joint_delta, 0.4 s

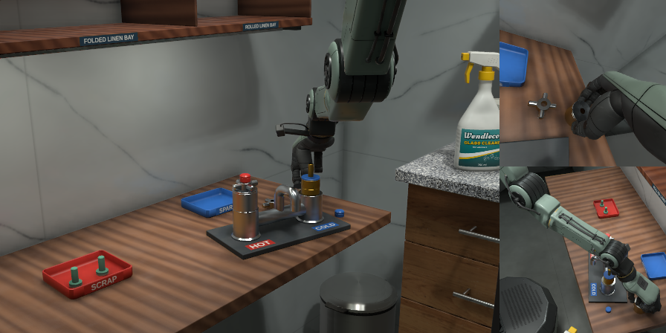R joints 58 31 46 3 -40 -5, 464 -569 39, 0 0 -100, 57 -82 0, 44, tips 19 25 149, 31 88 150, 8 86 150, -13 49 73. Torso joints 797. Camera -122 720 517, 48 -83 -29, -87 -49 -1

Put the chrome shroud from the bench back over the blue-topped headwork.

R499486553497462504486t501515497i499492499m500492498r500502496
